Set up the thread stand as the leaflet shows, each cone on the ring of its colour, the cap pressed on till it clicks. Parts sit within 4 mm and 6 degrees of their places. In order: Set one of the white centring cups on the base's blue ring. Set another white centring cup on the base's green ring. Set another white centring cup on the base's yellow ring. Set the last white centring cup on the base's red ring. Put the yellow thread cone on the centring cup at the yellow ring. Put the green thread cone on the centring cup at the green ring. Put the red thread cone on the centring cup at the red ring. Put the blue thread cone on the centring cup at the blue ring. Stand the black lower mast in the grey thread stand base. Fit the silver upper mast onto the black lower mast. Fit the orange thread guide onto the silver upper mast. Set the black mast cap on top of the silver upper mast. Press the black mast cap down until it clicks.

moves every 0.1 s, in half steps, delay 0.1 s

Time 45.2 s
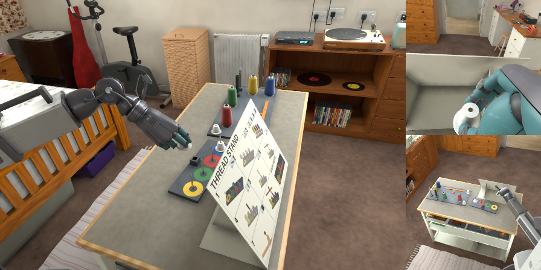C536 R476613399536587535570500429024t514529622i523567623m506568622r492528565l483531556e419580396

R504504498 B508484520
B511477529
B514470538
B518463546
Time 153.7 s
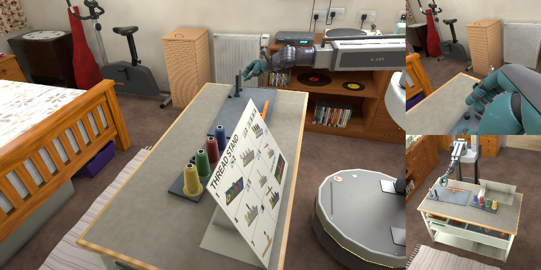C536 R542634548428569504503497600030t515525622i524570623m506570623r492532578l482532570e604602513

R528498573497536503500
R524498566497532503500
R518498549499524502500
R511500532501516502500
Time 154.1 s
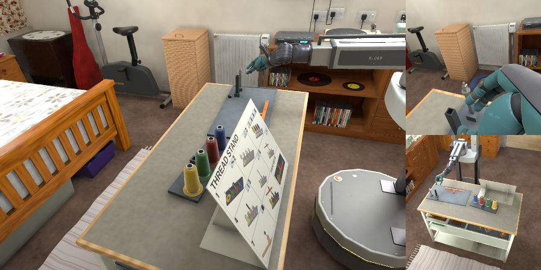C536 R548633564429567520527500596030t515525622i524570623m506570623r492532578l482532570e603602520

R505500517500508500500
hold
hold
hold
hold
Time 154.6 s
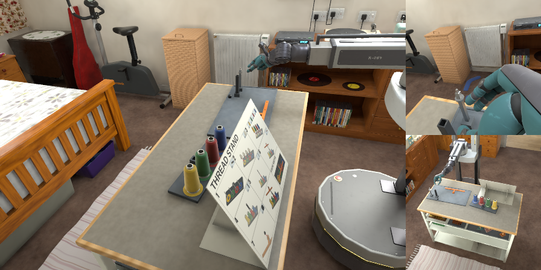C536 R549633567430567524532500595030t515525622i524570623m506570623r492532578l482532570e602602522

hold
R498502501
hold
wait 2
R482516509
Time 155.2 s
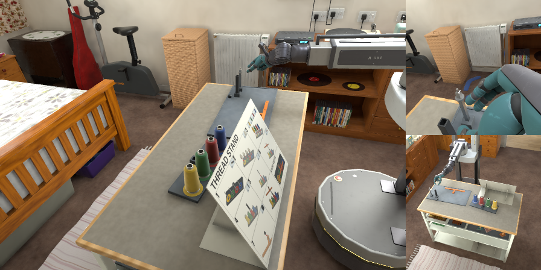C536 R549633567430567524532500595030t515525622i524570623m506570623r492532578l482532570e601602522

R465530516
R455536518
R455536518
R463530516
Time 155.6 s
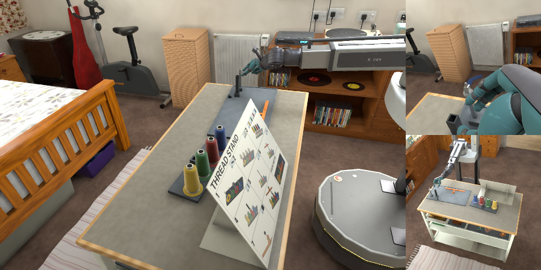C536 R541640569430567524532500595030t515525622i524570623m506570623r492532578l482532570e595606524

R472526512
R477520508
R481516507
R489510505
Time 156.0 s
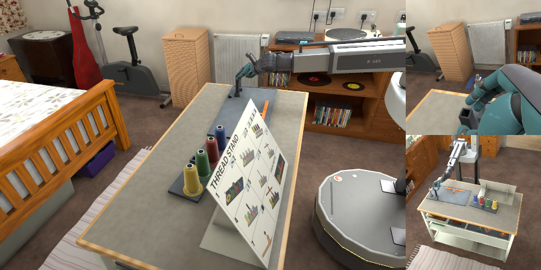C536 R535645572430567524532500595030t515525622i524570623m506570623r492532578l482532570e588611526

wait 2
Rt500503500i500498500m500497500
Rt500506500i500495500m500493500
Rt500509500i500492500m500490500
Rt500510500i500490499m500490500
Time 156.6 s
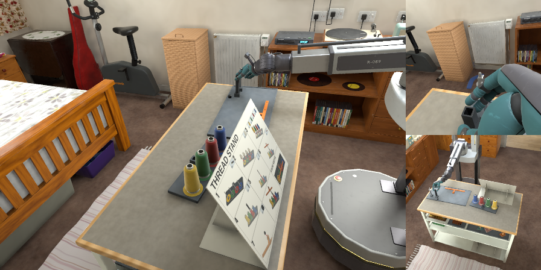C536 R534646572430567524532500595026t515528622i524568623m506568623r492532578l482532570e587612527

Rt500503500i500496500m500495500
Rt500498500i500497500m500501500
Rt500504498i500501500m500497498
Rt501512496i499497499m500494497r500499496l501500498
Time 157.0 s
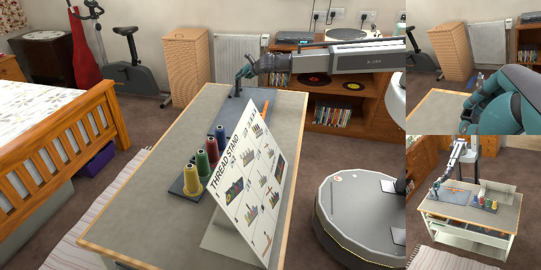C536 R534646572430567524532500595015t515532622i524562623m506561623r492532578l482532570e587612527

Rt502518493i499494498m499490496l501499496
Rt502517494i499492498r500499496l502499496
R501494502m499490496r500499496l502499496
R501486502r500499496l502500496
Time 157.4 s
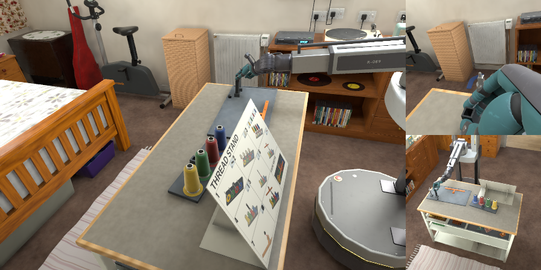C536 R534646572430567524532500595012t515535621i523561622m506561623r492531575l483531566e587612527

R501472502r500499496l501499496
R499460502r500499496l501499496
R498458501r500499496l500499496
R500462500
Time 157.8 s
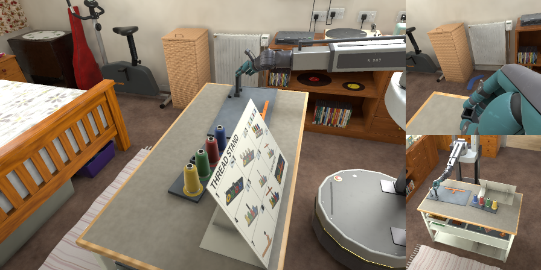C536 R534640572430567524532500595011t515534621i524561622m506560623r492530571l484530561e587607527

R501472502r500499496
Rt501516494r500500496l500501499
hold
Rr500500496l500501499
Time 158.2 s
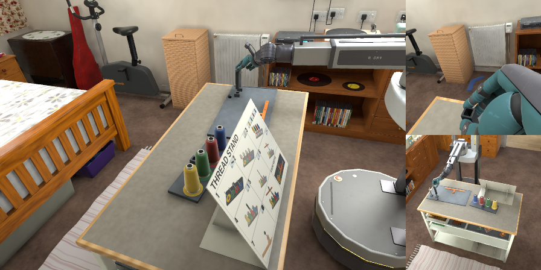C536 R534634572430567524532500595011t515534621i524561622m506560623r492529566l483530558e587603527

hold
R495500489500496500500
R485500467500488500500
R474500443500480500500
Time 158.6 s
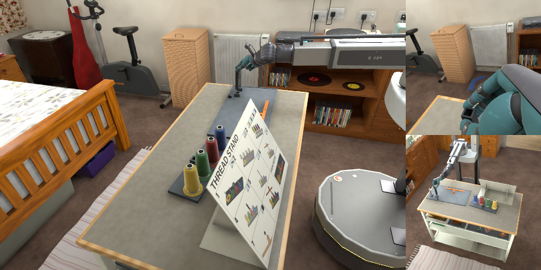C536 R534634570429567522530500595011t515534621i524561622m506560623r492529564l483531557e587603526

R467500424500474500500
R464500414500472500500
R463500409500470500500
R460500407500470500500
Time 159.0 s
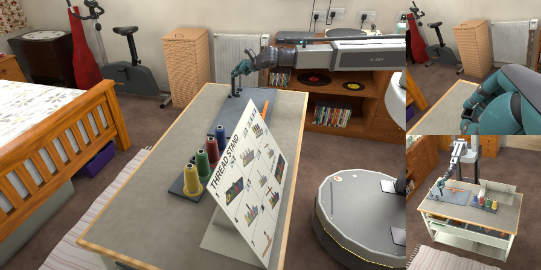C536 R526635552426567509512499599011t515534621i524561622m506560623r492529564l483531557e587603517

R460500407500468500500
R461500409500468500500
R461500409500468500500
R459500410498468501500
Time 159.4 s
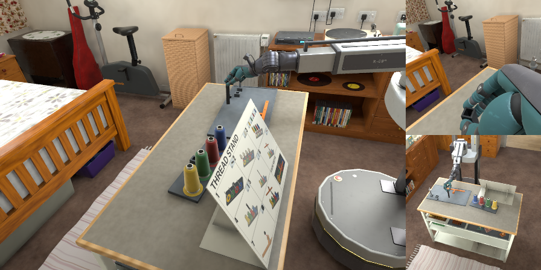C536 R518635531426567492489499599011t515534621i524561622m506560623r492529564l483531557e585603507

R458500408498468501500
R460500407500470500500
R460500407501470502500
R459500410498468501500
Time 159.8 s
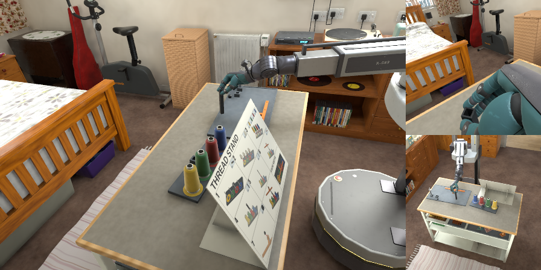C536 R509635510430568476467499594011t515534621i524561622m506560623r492529564l483531557e581603498

R459500412498468501500
R459500410500468500500
R459500410500468500500
R458498408498468501500
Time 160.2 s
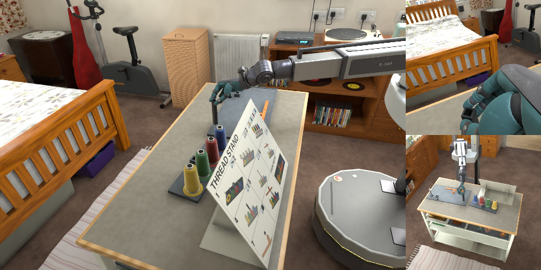C536 R500635489438568461446499584011t515534621i524561622m506560623r492529564l483531557e575603489

R459498410498470501500
R456498408500470500500
R456500408500468500500
R458500408498468501500
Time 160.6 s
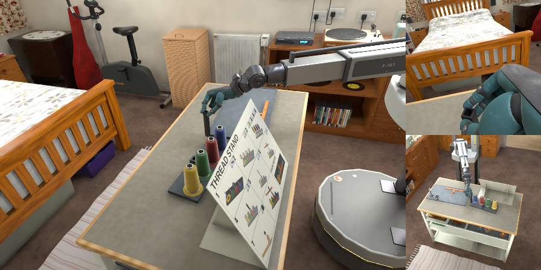C536 R492635468448568448428499570011t515534621i524561622m506560623r492529564l483531557e565603481

R457498410498470501500
R458498414501470502500
R462498421501472502500
R470498436498478501500
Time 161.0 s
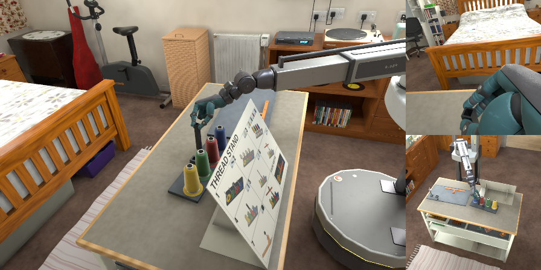C536 R483636447461568438414498552011t515534621i524561622m506560623r492529564l483531557e554603472

R479498454498484501500
R487498477500490500500
R494498493
hold
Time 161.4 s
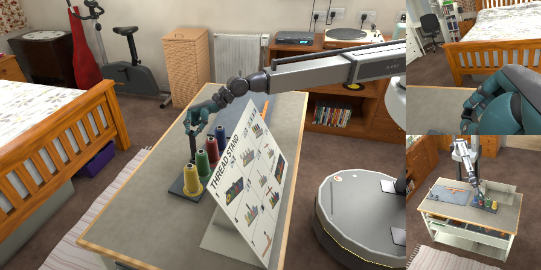C536 R479636438468568434410498543011t515534621i524561622m506560623r492529564l483531557e547604467

hold
hold
hold
R501498504
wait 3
R499500504498500499500
R499502504
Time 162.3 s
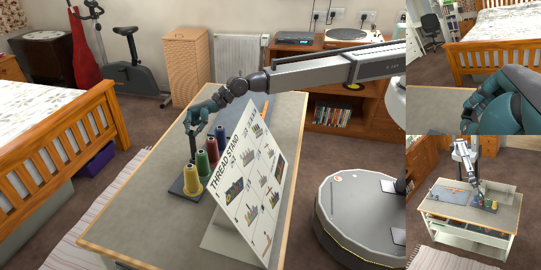C536 R479635438468568434410498543011t515534621i524561622m506560623r492529564l483531557e546603467

R499506504
R501506502
R501506502
R501506502
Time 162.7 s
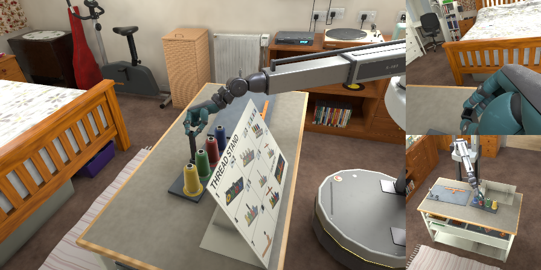C536 R479637439468567433410499543011t515534621i524561622m506560623r492529564l483531557e546604467

R501506502t501515494i498492497
R501504502
R501504502
R499504502
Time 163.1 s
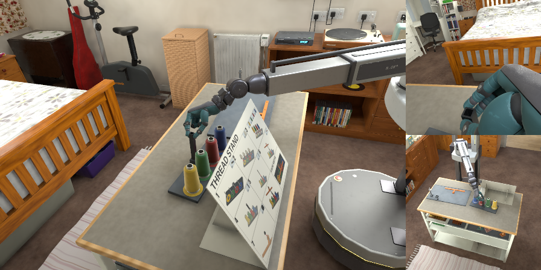C536 R479638439468567433410499543011t515534621i523561622m506560623r492529564l483531557e546606467

hold
R501500502
hold
hold
R501512502
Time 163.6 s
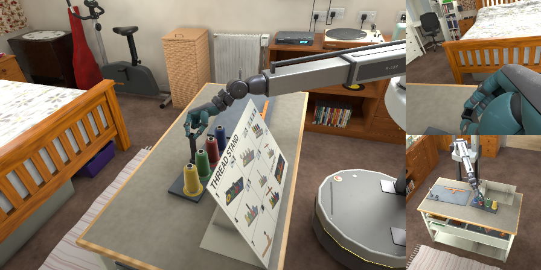C536 R479639439468567433410499543011t515534621i523561622m506560623r492529564l483531557e546606467

R499524502
R499524502
R501516502t500511496i500494499m500493497
R501508502t500504499i500498500m500498499r500500499
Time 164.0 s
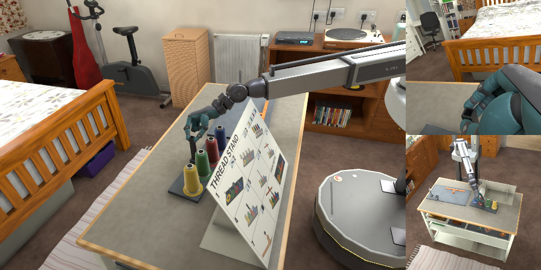C536 R479643439468567433410499543011t515534621i523561622m506560623r492529564l483531557e546610467

R501502502t500499500i500501500m500501500r500500501
Rr499500500
Rt500499500m500501500r500500499
Ri500501500m500501500r500500499
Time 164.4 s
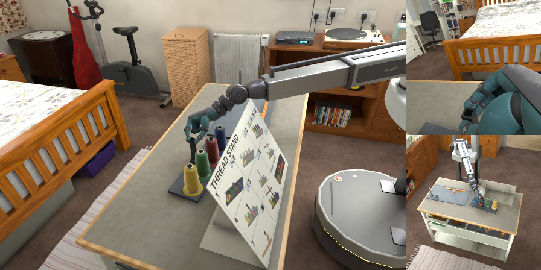C536 R479644439468567433410499543015t515532622i523562622m506562623r492529565l483531557e546611467

Rt500497500i500503500m500503500
hold
Rt500497500m500503500r500500502l500500502
Ri500503500m500503500r500500503
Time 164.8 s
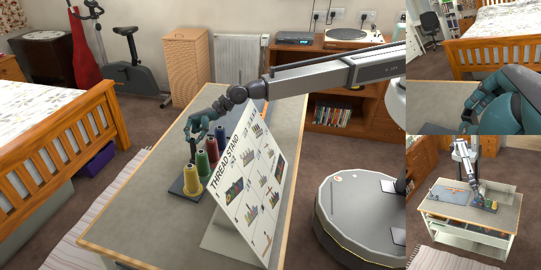C536 R479644439468567433410499543020t515530622i523565622m506564623r492529565l483531557e546611467

Ri501502501r499501509l500500509
Rt500499500l500500506
Rr499501505l500501509
Rr500501503
